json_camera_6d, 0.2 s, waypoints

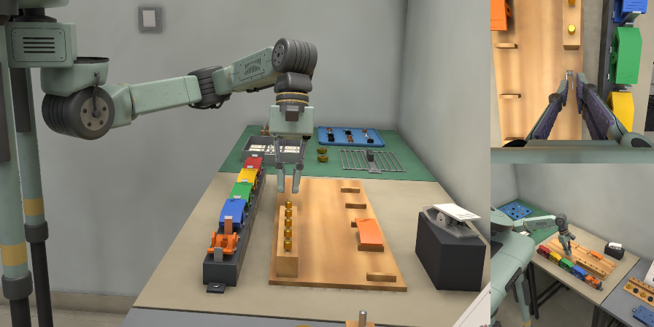R 83 39 1028, -5 100 -5, -100 -4 8, 14. Base. Camera 350, 1 -97 -25
{"arm": {"position": [0.083, 0.039, 1.028], "rotation": [-0.075, -0.055, -0.996, -0.996, -0.043, 0.077], "gripper": 0.014}, "base": [0.000, 0.000, 0.000]}

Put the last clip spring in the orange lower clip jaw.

{"arm": {"position": [0.083, 0.048, 1.029], "rotation": [-0.075, -0.054, -0.996, -0.996, -0.043, 0.077], "gripper": 0.014}, "base": [0.000, 0.000, 0.000]}
